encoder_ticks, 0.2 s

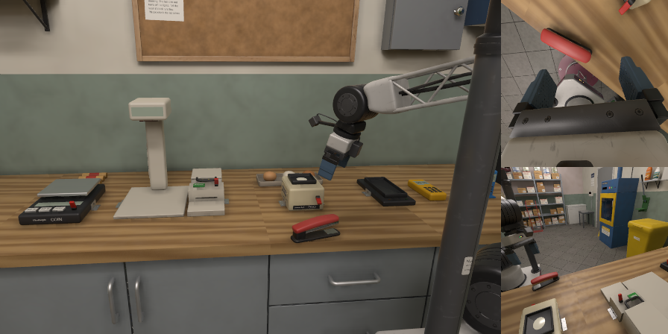R joints -37 -67 70 103 -1 56 166, 360 254 203, 25 18 -95, 76 -64 8, 94. Camera -539 572 491, 95 -9 -30, -10 -100 0
1627,1286,2844,3224,2041,2686,3942,94

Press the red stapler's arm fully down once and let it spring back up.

done
